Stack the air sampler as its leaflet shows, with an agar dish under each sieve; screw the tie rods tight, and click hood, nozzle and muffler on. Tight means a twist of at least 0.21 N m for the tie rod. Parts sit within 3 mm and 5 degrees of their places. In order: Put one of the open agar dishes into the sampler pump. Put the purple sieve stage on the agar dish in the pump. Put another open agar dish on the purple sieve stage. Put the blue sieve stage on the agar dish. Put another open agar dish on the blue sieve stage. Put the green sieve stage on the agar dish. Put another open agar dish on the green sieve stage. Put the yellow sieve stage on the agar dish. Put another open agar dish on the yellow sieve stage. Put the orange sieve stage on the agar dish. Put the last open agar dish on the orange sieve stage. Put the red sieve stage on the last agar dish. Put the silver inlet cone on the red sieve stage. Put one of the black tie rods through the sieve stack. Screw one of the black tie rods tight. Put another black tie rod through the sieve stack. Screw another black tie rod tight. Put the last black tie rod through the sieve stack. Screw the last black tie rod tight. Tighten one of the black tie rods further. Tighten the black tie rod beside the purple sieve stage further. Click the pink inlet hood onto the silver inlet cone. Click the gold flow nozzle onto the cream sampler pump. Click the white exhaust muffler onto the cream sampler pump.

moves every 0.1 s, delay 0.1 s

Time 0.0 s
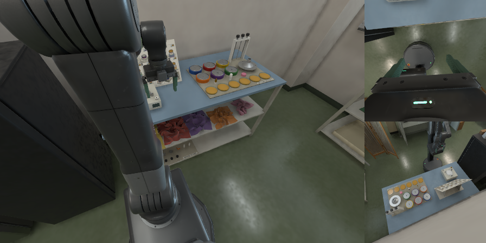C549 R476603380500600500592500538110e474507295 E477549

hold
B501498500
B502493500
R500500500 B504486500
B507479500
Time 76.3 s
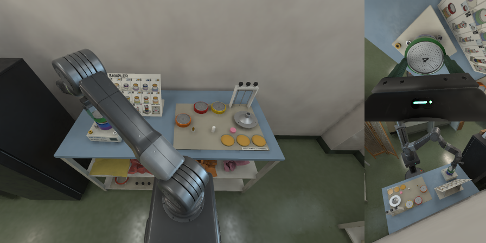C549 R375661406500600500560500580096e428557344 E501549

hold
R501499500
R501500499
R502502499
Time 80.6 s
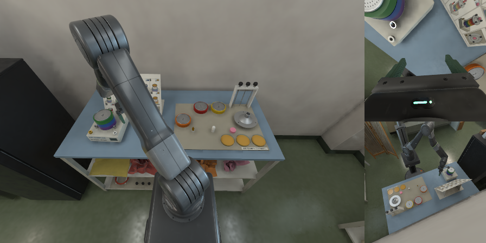C549 R425665400500600500563500578105e451536344 E501549

R554508493
R554508493500501499500
R554508492500501499500
R554508492500502500500
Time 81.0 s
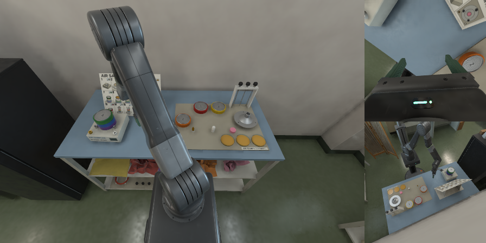C549 R448668397500600500564500577105e461533347 E501549

R554507493
R554508493
R553508493500501499500
R553508492500502499500
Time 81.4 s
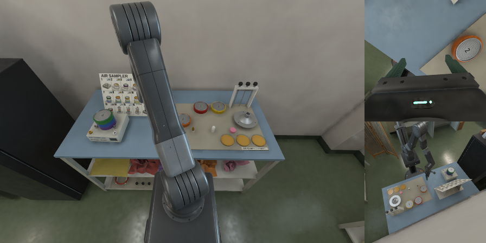C549 R470672394499600500566501576105e472531351 E501549

R554508493
R554509493500501500500
R553509493500502500500
R553508493
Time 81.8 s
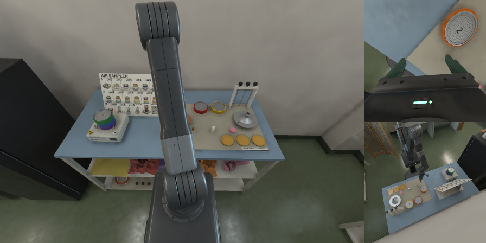C549 R493676392499600500567501574105e485532356 E501549

R553508492500501499500
R553508492
R553508493500501499500
R553508494501502499500
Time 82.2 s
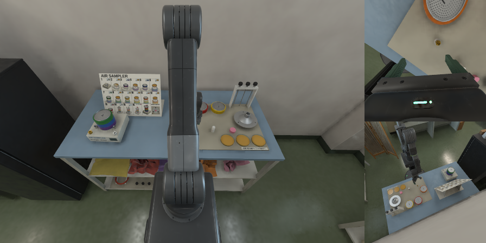C549 R516680389499600500568501573105e500535360 E501549

R553508493
R553508493500501499500
R553508493
R553509493500502500500
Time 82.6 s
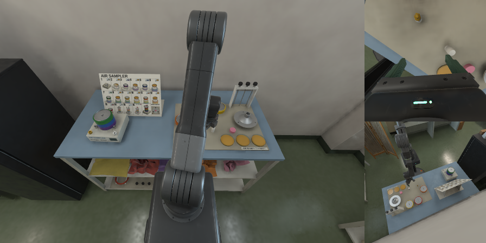C549 R539684386500600500570500572105e517538362 E501549

R552509494
R550510494500501499500
R544511494500501499500
R531512495
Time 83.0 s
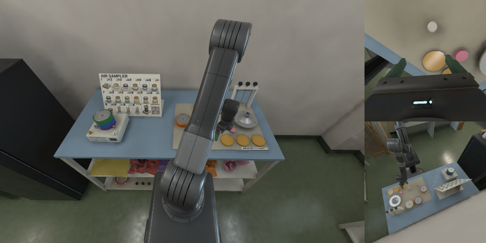C549 R561688384499600500571500570105e533544362 E501549

R518512497
R507507499
R501502499
hold
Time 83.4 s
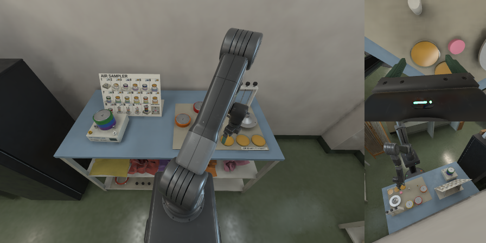C549 R571693382499600500572501570105e541549362 E501549

hold
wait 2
R498499500
R497499500
hold
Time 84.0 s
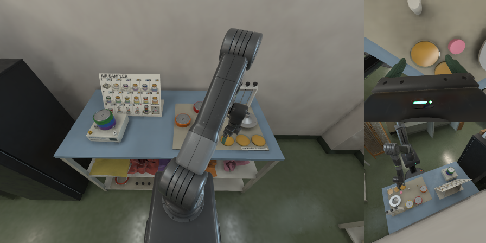C549 R570693382500600500572500570105e541549362 E501549

hold
hold
R500506499
R500513499
R500515499
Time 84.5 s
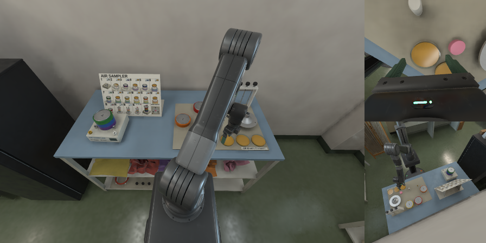C549 R570694383500600500572500570105e541549363 E501549

R499512498
R499507498
hold
hold
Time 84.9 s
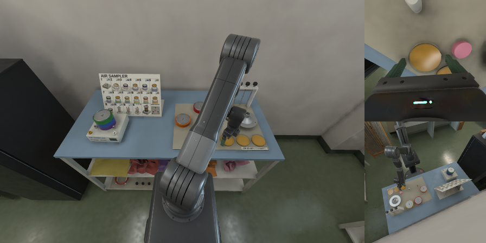C549 R570699382500600500572500570105e542554366 E501549

hold
R499499499500500500477
hold
hold
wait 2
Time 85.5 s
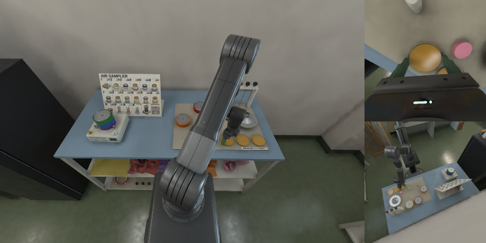C549 R570699382500600500572500570086e542554366 E501549

hold
R499493500
R497483500500500500495
R488473500
R474466502500499500500
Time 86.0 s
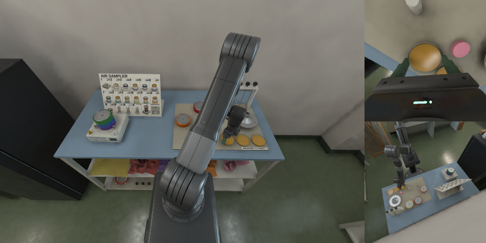C549 R570696382499600500572500570086e541551364 E501549

R461468504
R452475505500499500500
R448483506500499500500
R446488506500498500500
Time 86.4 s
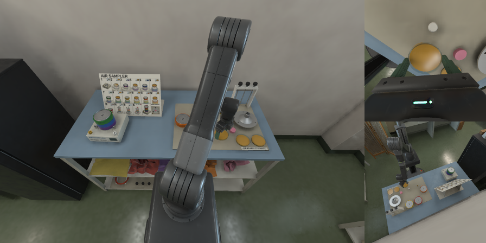C549 R555684384500600500571500571086e528540360 E501549

R445490506
R445490505
R445490505500499501500
R445491506500498501500
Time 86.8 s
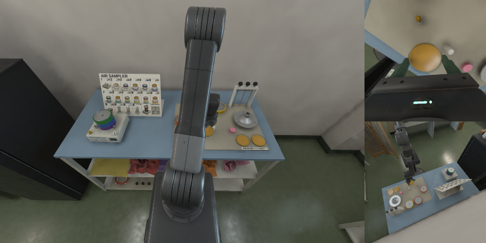C549 R532679387501600500570500572086e511535359 E501549

R445491506
R446491506501499500500
R446490506501499500500
R445490506500498501500
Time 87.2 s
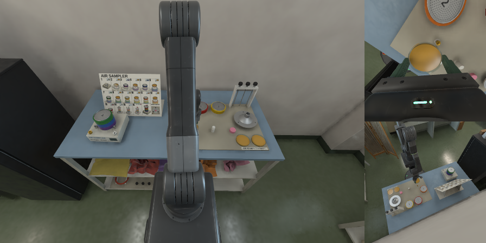C549 R509676390501600500568499573086e494531356 E501549

R445491507
R446491507500499501500
R446490506500499501500
R446490506500499501500
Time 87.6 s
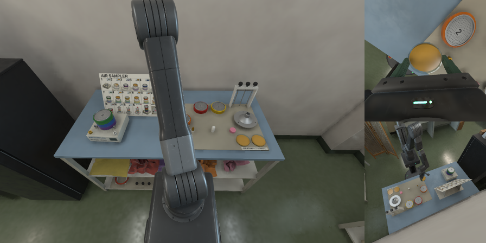C549 R485672392501600500567500574086e480530352 E501549

R446491506500498501500
R446491506
R446490506500499500500
R446490506500499500500
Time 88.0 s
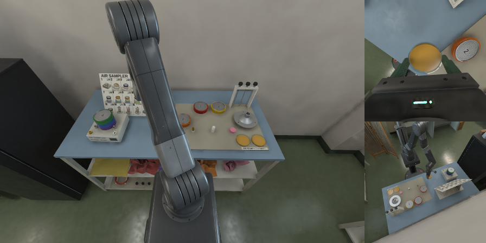C549 R462668395500600500565500576086e468530348 E501549

R446490506
R447491505500499501500
R447491505500498501500
R447490506
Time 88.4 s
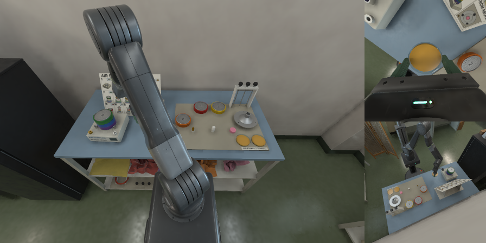C549 R438664398501600500564500577086e458532344 E501549

R447490506
R447490506500499501500
R447490506500498501500
R446490506
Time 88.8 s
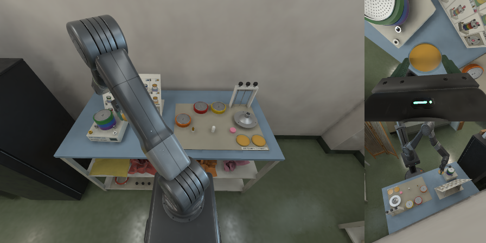C549 R415660401500600500563500578086e448537343 E501549

R446491505501499500500
R447491505501499500500
R448495505500498501500
R451502506
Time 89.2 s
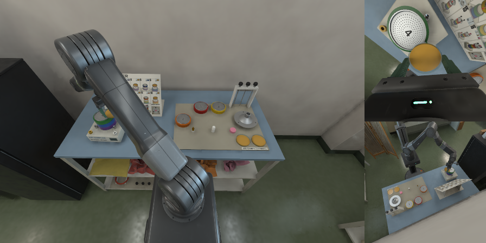C549 R392657404501600500561499579086e437545342 E501549

R463510504
R480515502
R493512500
R499505500
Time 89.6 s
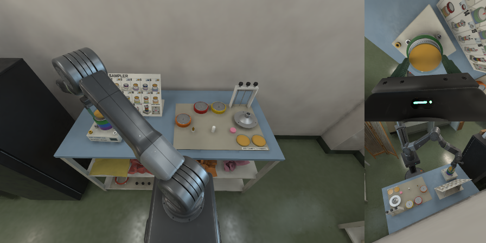C549 R376660406500600500560500580086e429556344 E501549

R501500499
hold
hold
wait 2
R503499499
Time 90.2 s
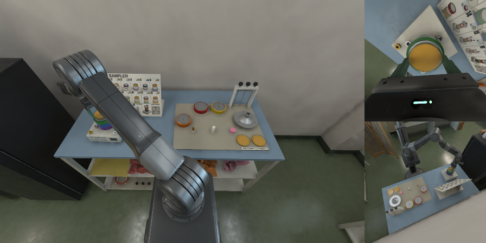C549 R375662406500600500560500580086e428557344 E501549

hold
hold
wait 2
R501500498
R501502498
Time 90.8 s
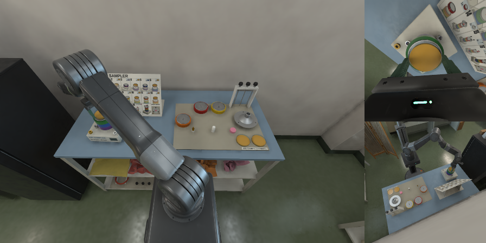C549 R376662406500600500560500580086e428557344 E501549

R501503499
R501503499
R501502499
R501502499
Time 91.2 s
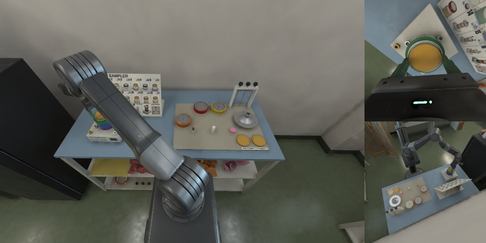C549 R376664406500600500560500580086e428557345 E501549

hold
hold
hold
R501499499500499500524
hold
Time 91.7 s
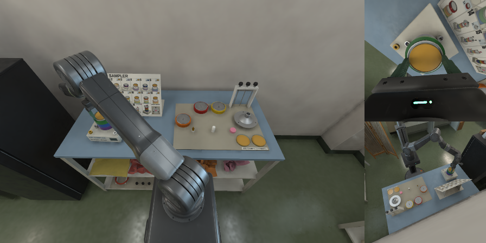C549 R376664406500600500560500580086e427558345 E501549

hold
hold
hold
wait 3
R503488499
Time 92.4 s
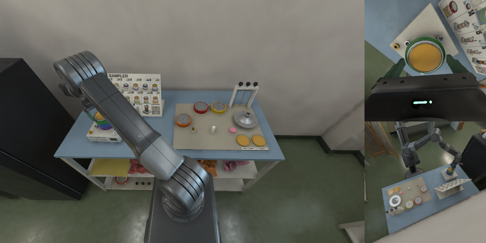C549 R376664406500600500559500580110e427558345 E501549

R508479500
R523478504
R539486509
R549495512
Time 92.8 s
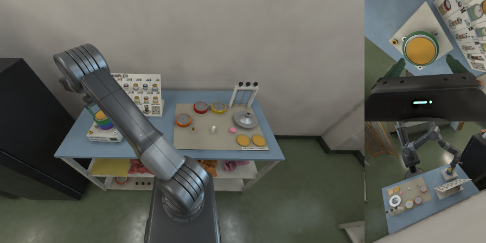C549 R382658407500600500559500580110e431553344 E501549

R552502512
R552506511
R552507511
R553507512
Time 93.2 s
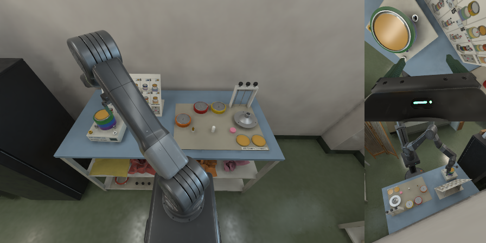C549 R404659413499600500559501580110e442546348 E501549

R553507512
R552507511
R552507511
R553507512501499499500
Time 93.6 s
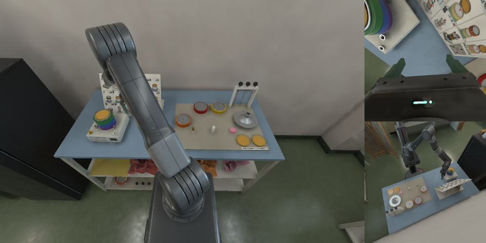C549 R426662418499600500559501580110e452543353 E501549

R553507512
R552507512
R552507511500500500500
R552507512
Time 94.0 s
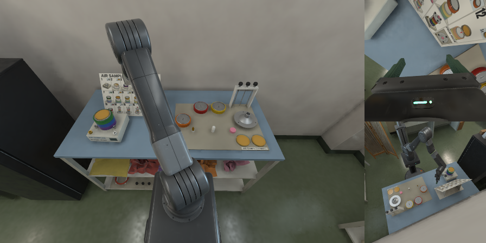C549 R448666423500600500559500581110e462542358 E501549

R552507512
R552507512
R552507511
R553507511
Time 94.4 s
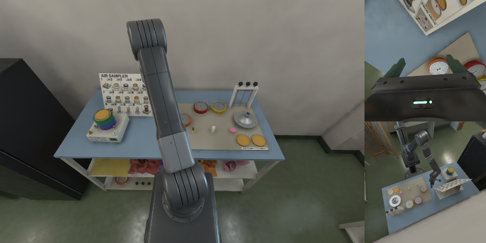C549 R470669429500600500559500581110e473543364 E501549

R552507512
R552507512500499500500
R552507512
R552508511
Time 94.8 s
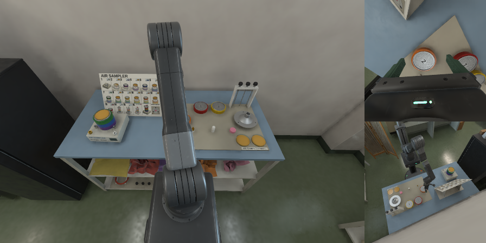C549 R493673434499600500558501582110e485546370 E501549

R552507512
R552507512
R552507512
R551508511
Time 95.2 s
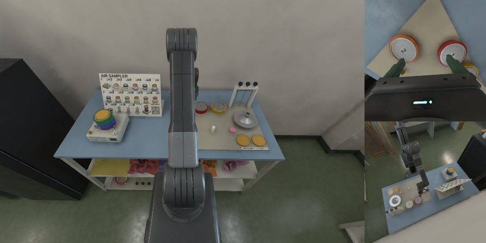C549 R515676440499600500558501582110e497551375 E501549

R551507512
R551507512
R552507512501499499500
R551508511
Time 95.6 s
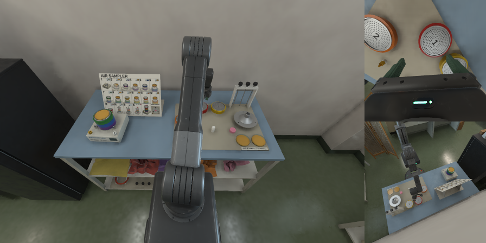C549 R537680445499600500558501582110e510559379 E501549

R550508511
R548509511
R544510510
R531512507
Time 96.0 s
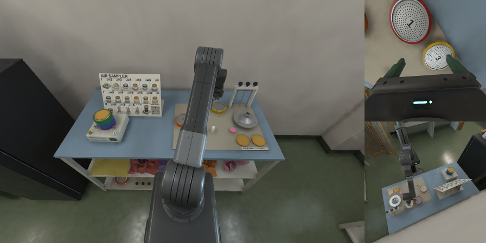C549 R558684450500600500557500582110e522569383 E501549

R517512504
R506507501
hold
hold
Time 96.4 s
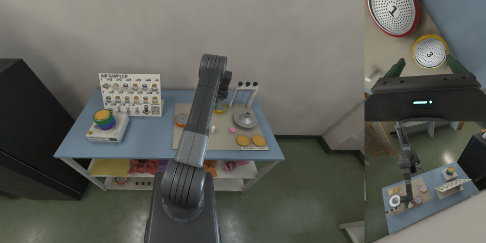C549 R565688452500600500557500582110e528577384 E501549

R499499499500500500500
hold
R500500500
R503504505
R506509510
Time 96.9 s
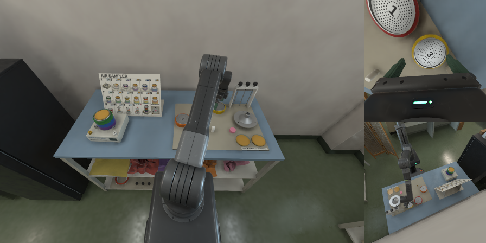C549 R565688452500600500557500582110e528577385 E501549

R505514508
R502515503
R499509500
R499502499
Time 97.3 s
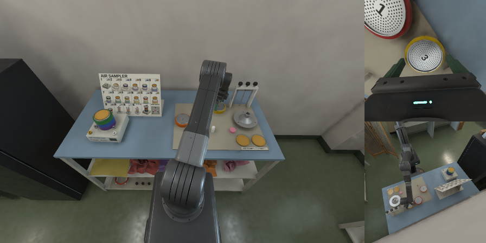C549 R567694455500600500557500582110e529584387 E501549

hold
hold
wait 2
R498499499
R497499499
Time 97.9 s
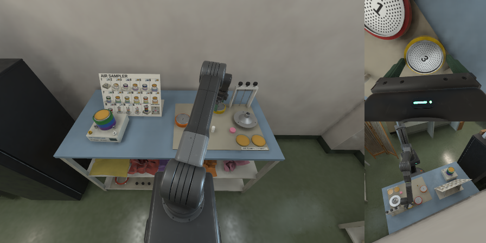C549 R567695455500600500557500582110e529585387 E501549

hold
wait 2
R500499499500500500478
hold
hold
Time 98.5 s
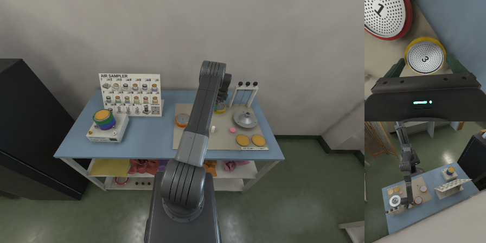C549 R567695455500600500557500582110e529585387 E501549

hold
hold
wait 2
R499499500500500500492
R498493499
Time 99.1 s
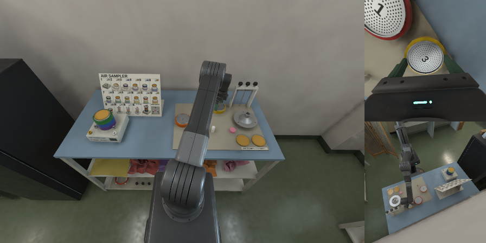C549 R567695455500600500557500582096e529585387 E501549

R497484499
R490473497
R478465493
R465465490
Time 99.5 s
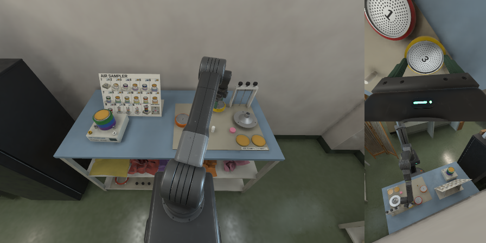C549 R564687454500600500557500582096e528580386 E501549

R456473488
R451482487
R450486487
R449488486
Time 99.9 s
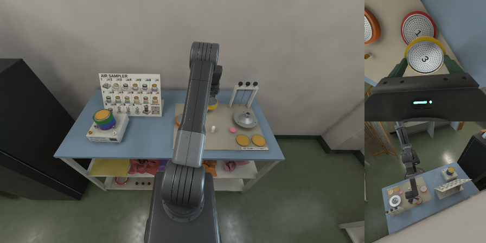C549 R545677450500600500557500582096e518564381 E501549

R449489486500501500500
R449490486
R449490486
R449489486
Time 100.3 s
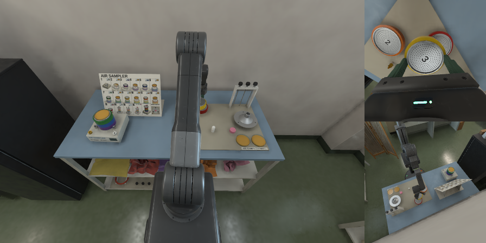C549 R524673444500600500558500582096e505554377 E501549

R449489486
R449490486
R449490486
R450490486
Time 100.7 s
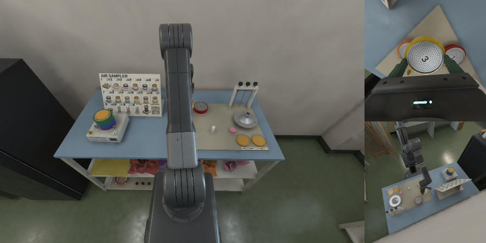C549 R502669438500600500558500582096e493547372 E501549

R450489486
R449490486
R449489486500501500500
R450490486
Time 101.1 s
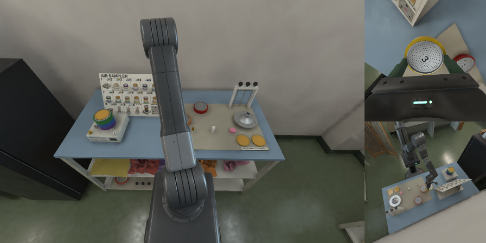C549 R480665433500600500558500581096e481543366 E501549

R450490486
R450490486500500501500
R450489486
R451489486
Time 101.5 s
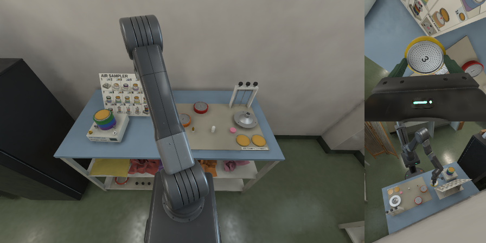C549 R458662427500600500559500581096e470540360 E501549

R450489487
R450490486
R450490486
R451490486
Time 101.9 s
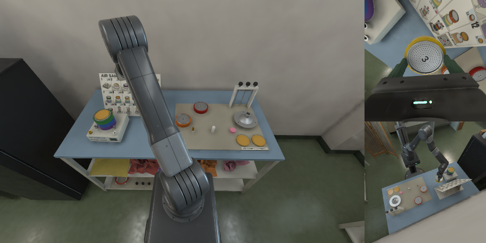C549 R436658421500600500559500581096e460539354 E501549

R451489486
R450489486
R450490486500501500500
R451490486
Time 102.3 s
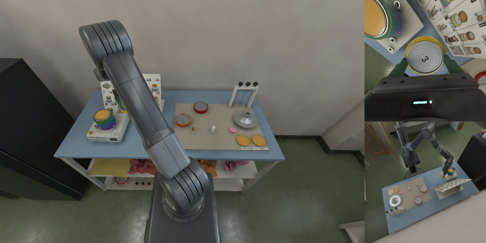C549 R415654416500600500559500581096e450540349 E501549

R451490486
R450489486500500501500
R450491486
R452495487
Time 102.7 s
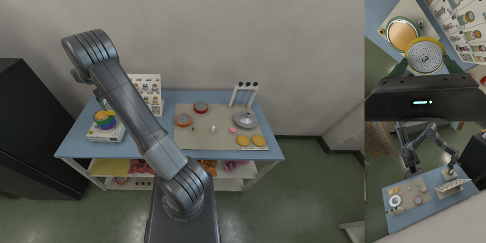C549 R393650410501600500560500580096e441544345 E501549

R456502487
R467509490
R482514494
R494512498
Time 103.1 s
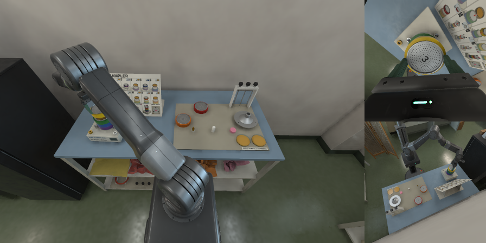C549 R376653406501600500560500580096e431552343 E501549

hold
hold
hold
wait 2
R503499499
